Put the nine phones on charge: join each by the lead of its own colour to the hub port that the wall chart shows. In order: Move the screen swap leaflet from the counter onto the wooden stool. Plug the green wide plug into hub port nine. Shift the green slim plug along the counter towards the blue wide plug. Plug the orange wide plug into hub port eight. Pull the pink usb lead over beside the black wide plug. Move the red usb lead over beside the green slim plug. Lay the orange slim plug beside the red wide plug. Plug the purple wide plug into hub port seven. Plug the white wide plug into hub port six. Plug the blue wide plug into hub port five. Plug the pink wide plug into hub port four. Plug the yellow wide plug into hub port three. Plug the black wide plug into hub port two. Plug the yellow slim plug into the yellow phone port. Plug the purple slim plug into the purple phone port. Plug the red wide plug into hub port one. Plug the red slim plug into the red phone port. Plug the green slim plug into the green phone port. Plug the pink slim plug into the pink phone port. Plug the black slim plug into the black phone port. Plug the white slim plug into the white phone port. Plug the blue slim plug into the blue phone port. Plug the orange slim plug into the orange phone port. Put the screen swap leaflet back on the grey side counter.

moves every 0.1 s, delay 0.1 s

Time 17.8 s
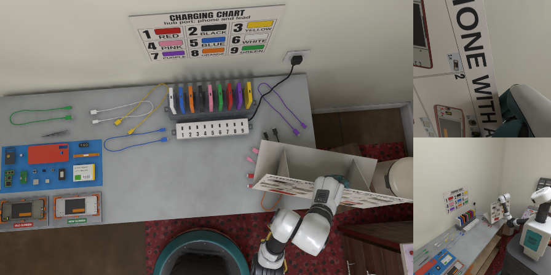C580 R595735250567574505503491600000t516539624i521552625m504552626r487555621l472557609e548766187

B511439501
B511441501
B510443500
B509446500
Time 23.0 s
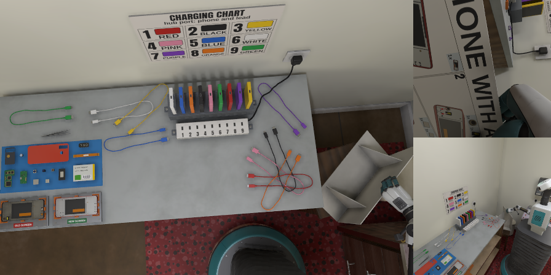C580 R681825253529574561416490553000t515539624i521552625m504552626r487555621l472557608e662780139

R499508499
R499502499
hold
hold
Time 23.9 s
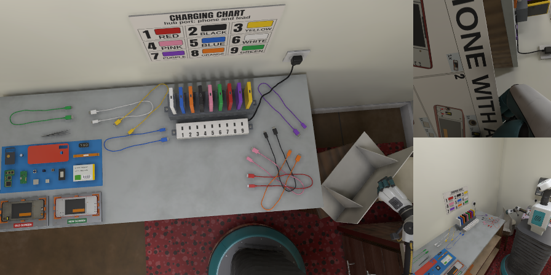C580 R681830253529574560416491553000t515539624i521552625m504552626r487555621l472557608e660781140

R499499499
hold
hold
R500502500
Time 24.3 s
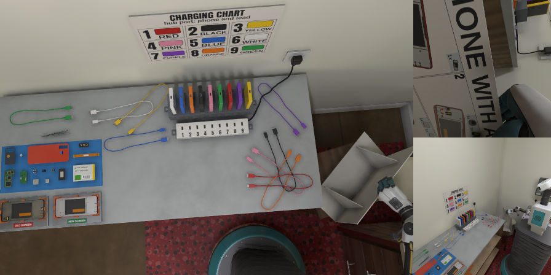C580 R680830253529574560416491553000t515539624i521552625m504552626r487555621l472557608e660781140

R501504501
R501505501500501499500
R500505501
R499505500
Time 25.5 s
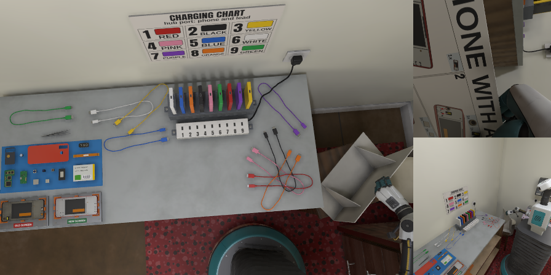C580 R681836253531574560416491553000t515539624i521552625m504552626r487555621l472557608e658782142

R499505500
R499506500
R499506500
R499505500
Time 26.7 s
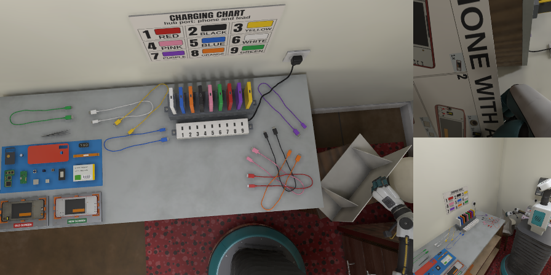C580 R681841253531574560416491553000t515539624i521552625m504552626r487555621l472557609e656783144

hold
hold
hold
R494501502499499498500
R489502505498499496500
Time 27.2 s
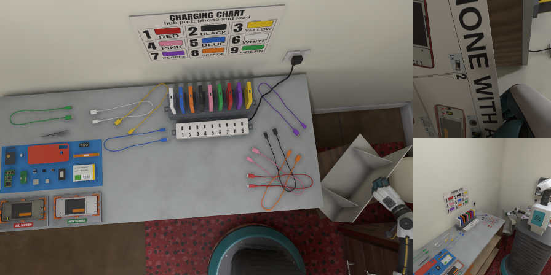C580 R681841253531574560416492553000t515539624i521552625m504552626r487555621l472557608e656783145

R483504509496500494500
R479505512495500492500
R475507515494500490500
R473509516493500489500
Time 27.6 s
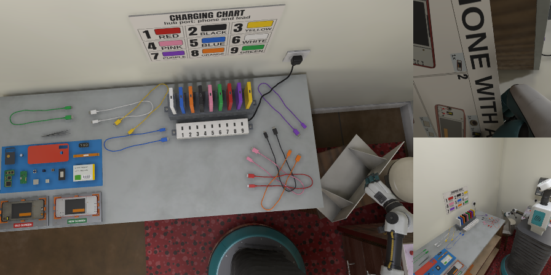C580 R674843258537574556415503553000t515539624i521552625m504552626r487555621l472557609e649786148

R472511515493500489500
R474511514494500489500
R478511512495500490500
R483509509496500492500m501491495r501497499
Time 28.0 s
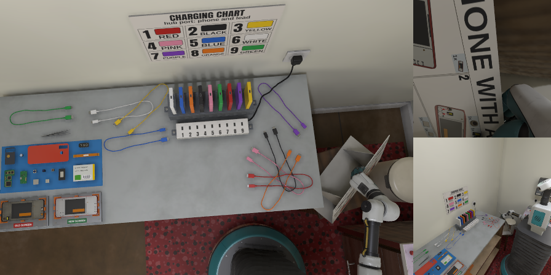C580 R664847264549573548417521552000t515539624i521551625m504553626r487556621l472557609e635789158

R487507507497500494500
R491505505498500496500t500512496i499492497m500493497r501498499
R495503502499500498500t500504499i500497499m500498499r500499500
Rt500499500i500501500m500501500r499501500l500501500
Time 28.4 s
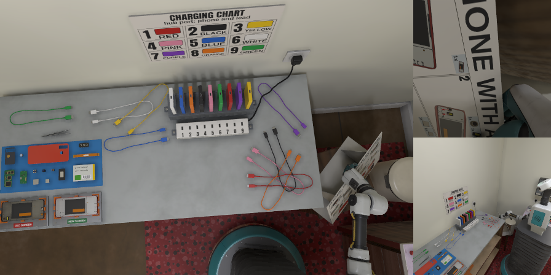C580 R660850267554571545419530550000t515538624i521551625m504552626r488555621l472557608e627788164

Rt500497500i500504500m500504500r499504500l500504500
Rt500496500i500506500m500505500r500505500l500506500
Rt500483499i500517499m500513499r500512500l500514501
Rt500478500i500520500m500517499r500517501l500518501
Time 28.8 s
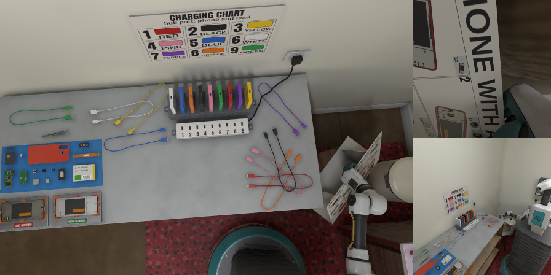C580 R659850267554571545419530550007t515534624i521556625m504557626r487560621l472561609e627788164

Rt500484500i500519500r500513500l500515500
Rm500512500r500510500l500509500
Rr500505500
Ri500501500
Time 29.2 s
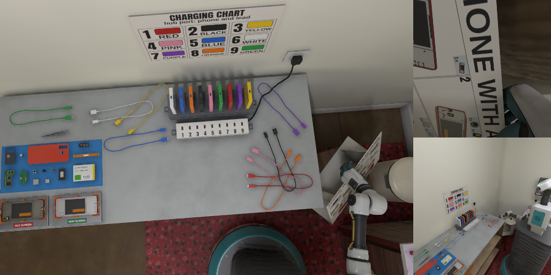C580 R660850267554571545419530550045t515516624i521577625m504575625r487576621l472579609e627788164

hold
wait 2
R495492503
R490483506
R487478507
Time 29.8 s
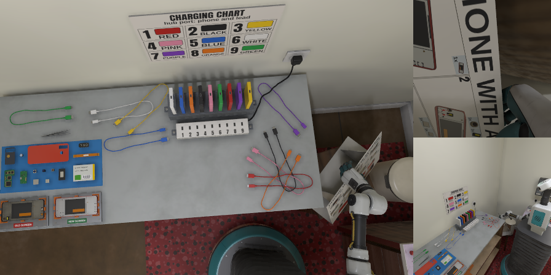C580 R659849267554571545419530550047t515516624i521578625m504577625r487578622l472580610e626788164

R487477507499501500500
R488474507
R488472507
R490475506
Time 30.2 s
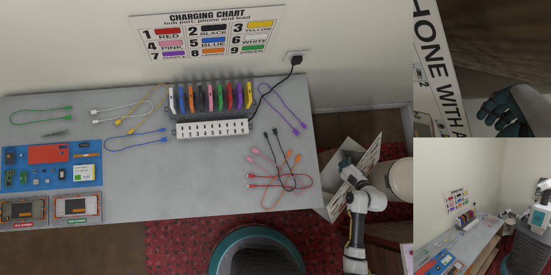C580 R654839270555571544419531551047t515516624i521578625m504577625r487578622l472580610e623788165

R492480505
R496489503
R498497500
hold
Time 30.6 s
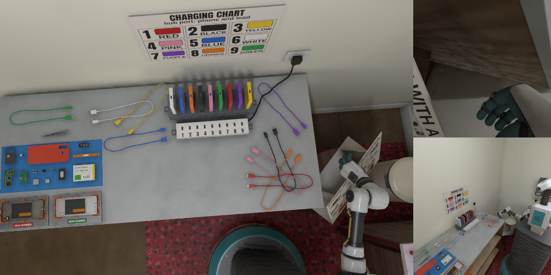C580 R651830273555571544419531551047t515516624i521578625m504577625r487578622l472580610e621788167

hold
hold
hold
R499501500
R498501500
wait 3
Rt501499500i500501500
Rt500494501i498508501m500491497r500495498l501499500
Rt500484501i496518501m501474480r501478488l503484497
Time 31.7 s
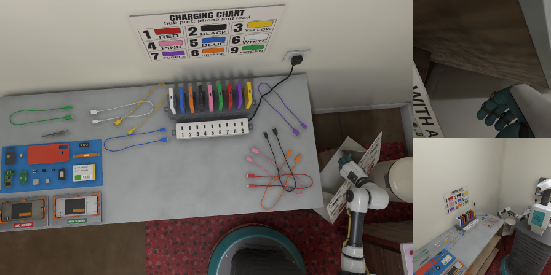C580 R651830273555571544419531551047t515516624i521578625m504577625r487578622l472580610e621788167

Rt500477499i495521499m502468460r502466468l506465482
Rt500479498i496519497m501479460r502471454l506462460
Rm501492474r502485462l504477456
Rm501499488l501494470
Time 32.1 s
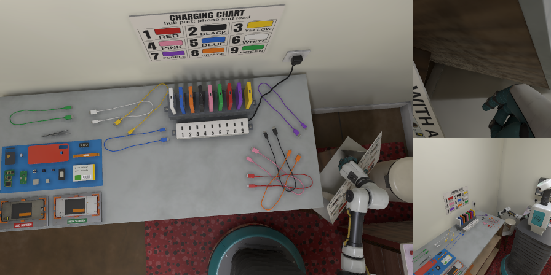C580 R651830273555571544419531551064t515493624i516600625m506545588r489543590l478544591e621788167

Rm500499494
Rm500500496r500500498l500501497
R499499499r500500498
R499492500m500500499r500500498l500501499e500492499
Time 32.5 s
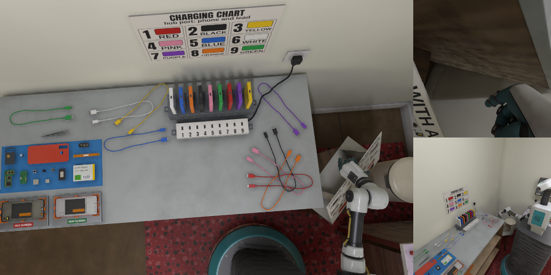C580 R651830273555571544419531551071t515488623i515605624m506544575r490540570l479538561e621788167

R500484500501500500500r500500498e500482500
R500475501r500500498e500475500
R499474499e500475500
R499476499e500476500
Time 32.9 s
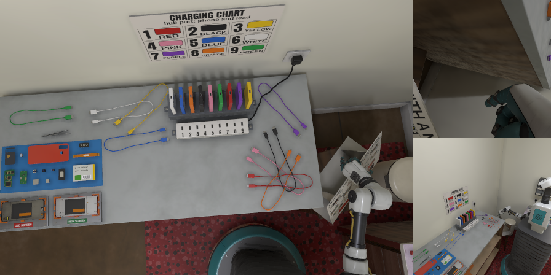C580 R651823273555571545419530551071t515488623i515605624m506544575r490540567l478539560e621782167

R499480499e499476500
R499481499e499476500
R499481499e499476500
R499483499e499476500
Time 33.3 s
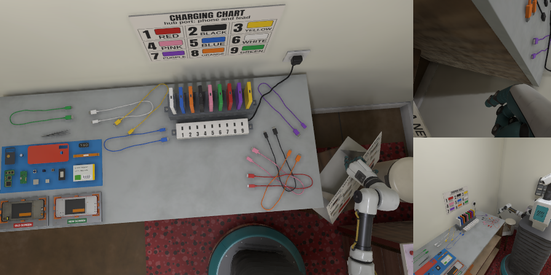C580 R651813273555571545419530551071t515488623i515605624m506544575r490540567l478539560e621772166

R499489499e499479500
hold
hold
hold
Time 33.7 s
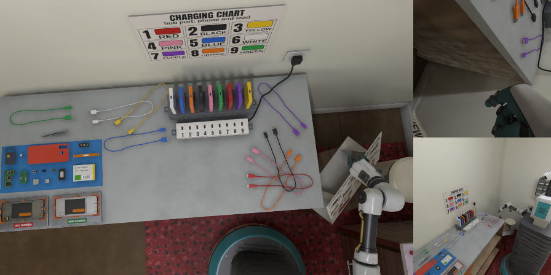C580 R651808273555571545419530551071t515488623i515605624m506544575r490540567l478539560e621763166

hold
hold
hold
R502498496500505503500t501506501i500494501
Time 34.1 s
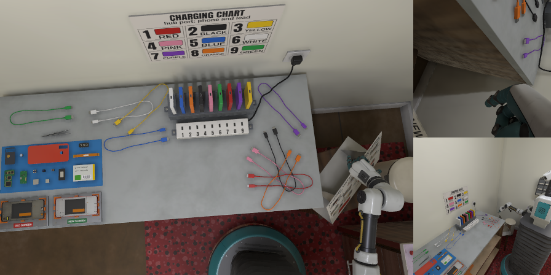C580 R651809272555571544419530551071t515488623i515605624m506544575r490540567l478539560e621764166

R506496491500511506500t501515501i500482498
R511494485501518510500t500515499
R515493481501524514500t500512495i500485489
R518492478501529516500t500511488i501488485
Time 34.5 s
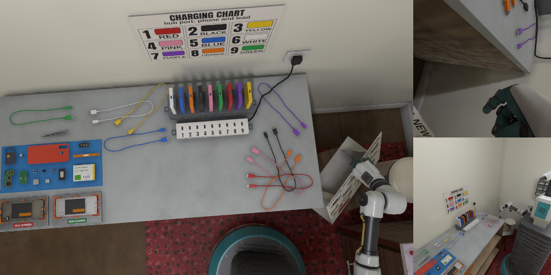C580 R653807269554575537426523563050t516501624i515589623m506544575r490540567l478539560e622766163

R519491476502531518500t501511484i501489487
R520491475502532518500t501511487i501490493
R520491475502532518500t501512493i501491498
R520491475502532518500t501510498i501495500
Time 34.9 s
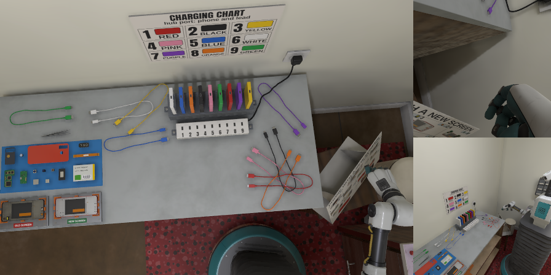C580 R661804258545588517456506590029t517516609i516574608m506544575r490540567l478539560e628768155

R520492474502532517500t501509499i501495500
R518493476502529516500t499499500i500499500
R515494480502525513500t499499499i500496498m500500498r500501498l501500498
R511495485502519510500t500501500i500498500m501500500r500500499l501500500
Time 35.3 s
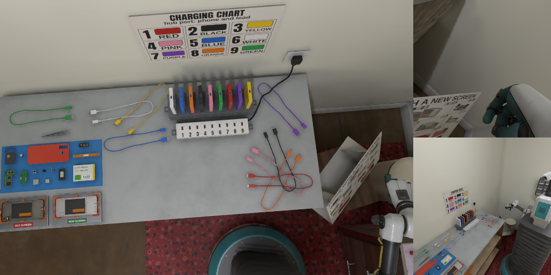C580 R669801247526596504499496600015t517526606i518568607m506544574r490540567l478539560e636769146

R507497490501513507500m500500501
R503499495500507503500t501504500m500500501r500500501
Rt500503499i500496499m500500499r500500499l500500499
Rt500501500i500500501m500500499r500500501l500499500
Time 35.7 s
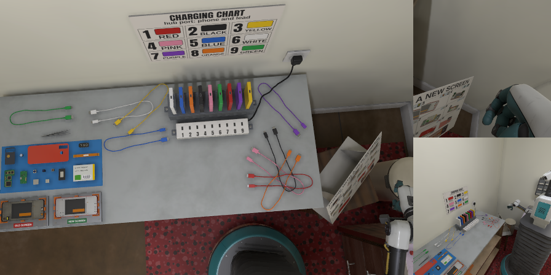C580 R672799242516599501520495598012t517527606i518566607m506544574r490540566l479539560e640768142

Rt500502499i500497499r500500499l500500499
Rt500500501i500502501m500500501r500500501l500500501
B501505505
Rt500499501 B503515513
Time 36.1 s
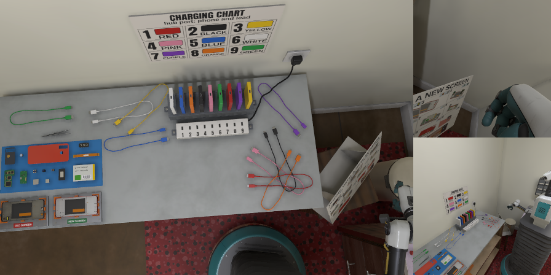C580 R671799243516599501520495598010t517529606i518565608m506543574r490540566l479539560e639768143

B506526522
B508536530
B509544538
R499500500500500500500 B510551545
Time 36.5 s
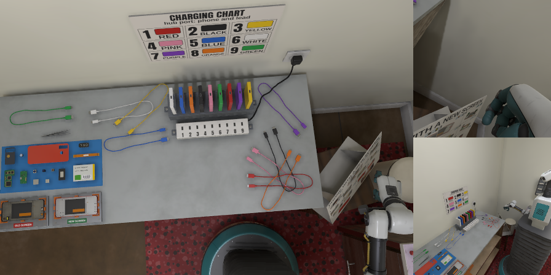C580 R651799254516599502513495599011t517528607i518566608m506544574r490540566l479539560e628768150

B511557550
B512562554
B512565556
B512566557
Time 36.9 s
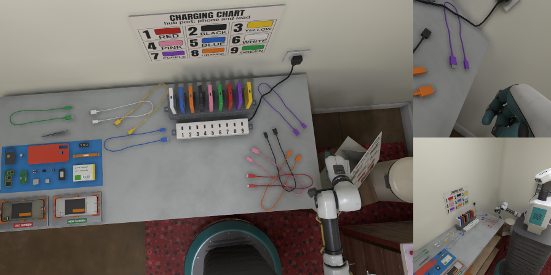C580 R605799272516599505497496600011t517528607i518566608m506544574r490540566l479539560e601768166

B512565557
B512561554
B511557550
B510552545
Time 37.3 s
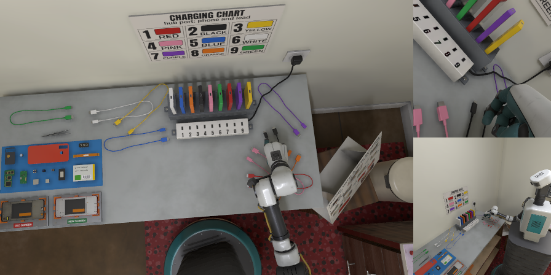C580 R552799284515599507480496598011t517528607i518566608m506544574r490540566l479539560e566768178

R499501499 B509544538
B507536531
B505527523
B504516514
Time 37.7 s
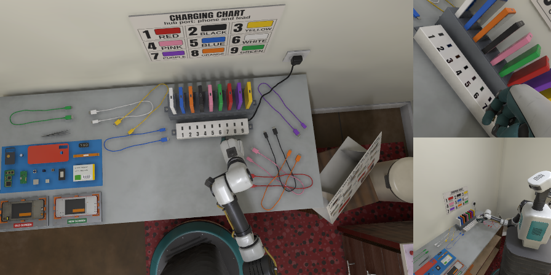C580 R517799286514599509470496595011t517528607i518566608m506544574r490540566l479539560e540768184

B502506506
R502501500 B505505506
B511511513
B518520523
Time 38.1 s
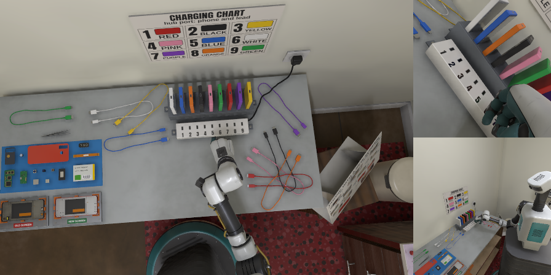C580 R508799288513599510466495594011t517528607i518566608m506544574r490540566l479539560e532768186

B525529533
B531536540
B535542546
B538546551
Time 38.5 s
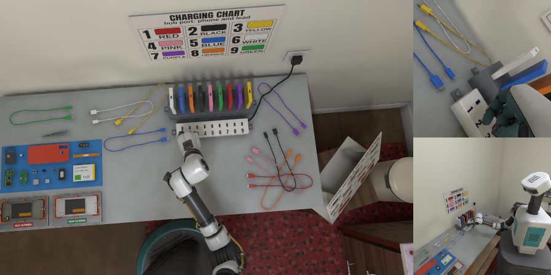C580 R476799294512599511457495590011t517528607i518566608m506544574r490540566l479539560e514768194

B541549555
B542551557
B542552558
B541550556
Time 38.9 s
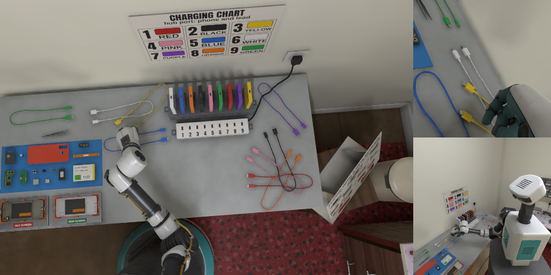C580 R419799298511599513443496582011t517528607i518566608m506544574r490540567l479539560e477768205

B539547553
B535542548
B532537543
B527532536
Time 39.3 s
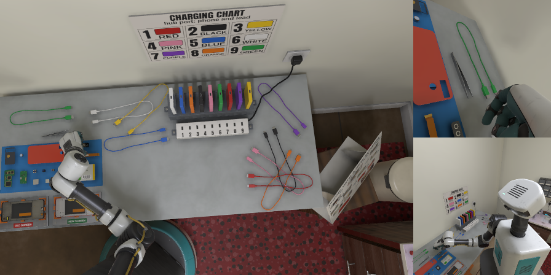C580 R371799293509599514431496572011t517528607i518566608m506544574r490540567l479539560e442768211

B521525528
B514516519
B507508510
hold
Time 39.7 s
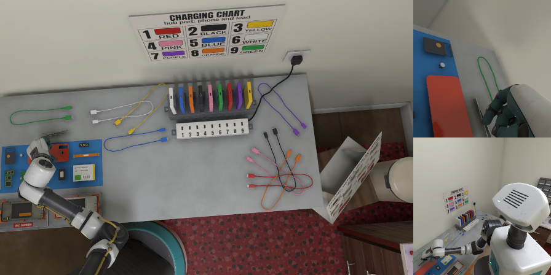C580 R346799288508599515425496566011t517528607i518566608m506544574r490540566l479539560e421768211

hold
hold
hold
hold
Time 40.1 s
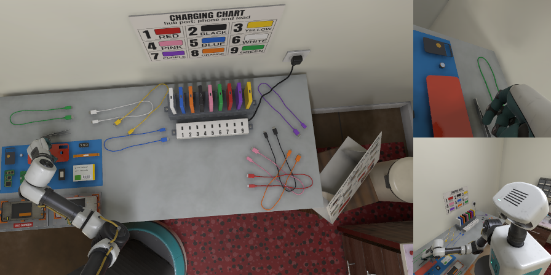C580 R347799288507599515425495566011t517528607i518566608m506544574r490540566l479539560e420768211

hold
hold
hold
R504500508499504503500
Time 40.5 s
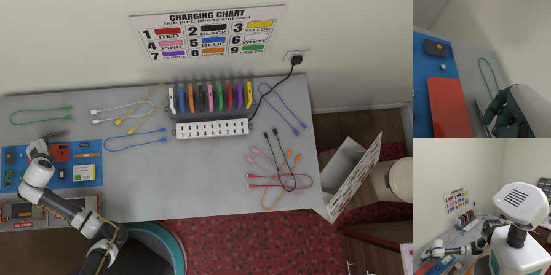C580 R346799288507599515425496566011t517528607i518566608m506544574r490540566l479539560e419768211

R506499517498509505500
R509499528496515508500
R512499536495520511500
R515498542495524514500
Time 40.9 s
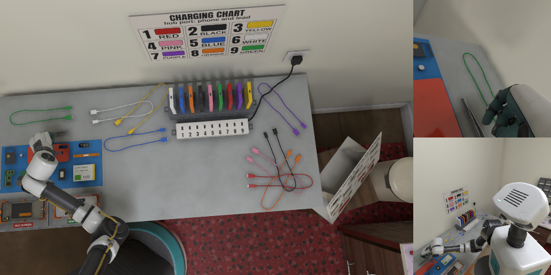C580 R348798296501599510437492578011t517528607i518566608m506544574r490540567l479539560e420766215

R517498545495526516500
R517500545494527516500
R514503541494525515500
R508511529495520512500
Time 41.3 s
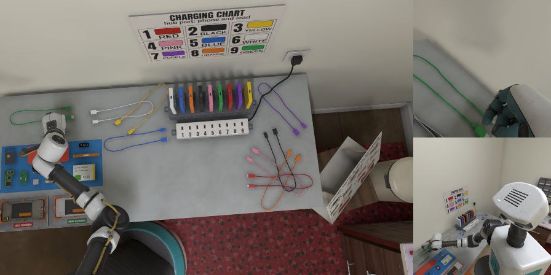C580 R354798314481598505472490596011t517528607i518566608m506544574r490540567l479539560e422760224

R502519516497514509500
R497523507498507505500
R496520503
R498511501
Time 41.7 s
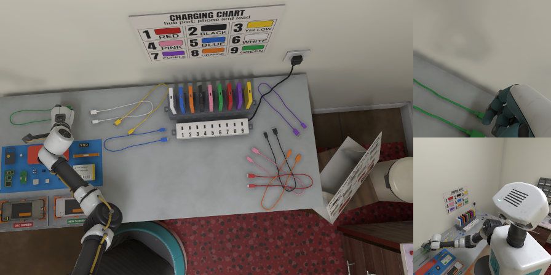C580 R354805321471596505490492599011t517528607i518566608m506544574r490540567l479539560e417759227

hold
hold
R502501500
hold
R501501500
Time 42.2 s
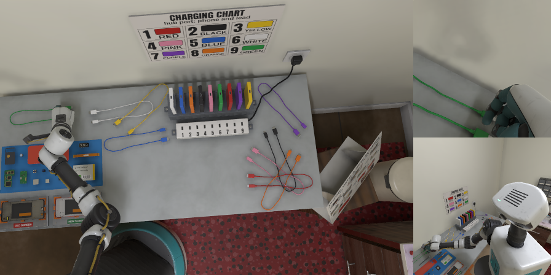C580 R353807321471596505490492599011t517528607i518566608m506544574r490540567l479539560e415759226

R502501500
R502501501
hold
R502501501
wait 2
R504510507500504500500
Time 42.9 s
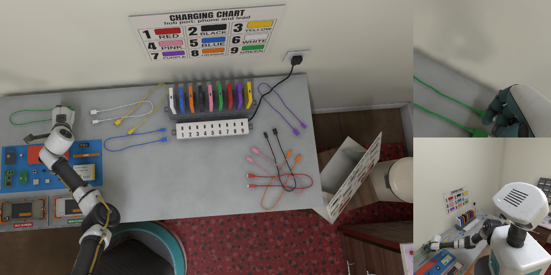C580 R354807321471596505490492599011t517528607i518566608m506544574r490540567l479539560e415759227

R506520513500507500500
R506525514500508501500
R506523512501507501500
R503519508
